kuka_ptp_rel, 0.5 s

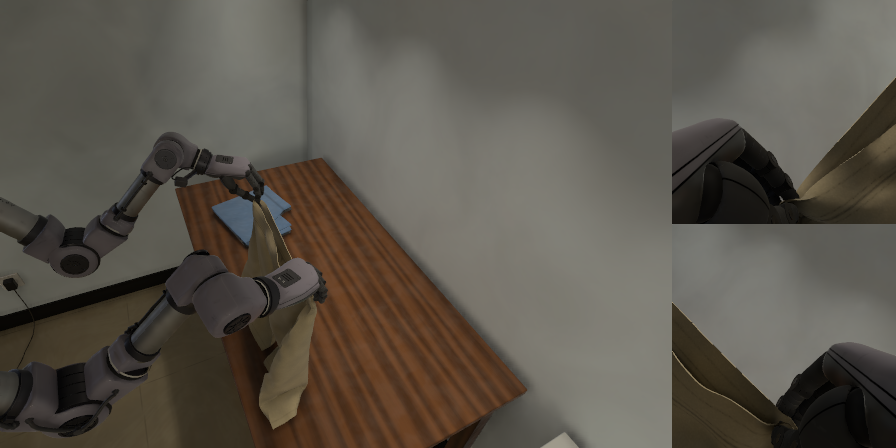R joints 29 -5 106 15 -76 -17, 643 -176 415, 39 16 -91, 84 34 42, 0, tips 16 49 120, 22 61 126, 5 58 125, -11 53 122, -29 54 109. L joints 29 -7 106 14 -76 -18, 645 167 415, 39 -16 -91, -84 35 -42, 0, tips 16 -47 121, 21 -58 125, 5 -57 125, -11 -51 122, -29 -53 109. Torso joints 593. Base. Camera 449 -645 1015, 37 67 -64, 89 -45 4

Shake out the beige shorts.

R: PTP_REL {A1 2.90, A2 1.15, A3 -13.32, A4 2.02, A5 10.12, A6 -2.67}
L: PTP_REL {A1 2.86, A2 1.31, A3 -13.20, A4 2.07, A5 10.12, A6 -2.40}
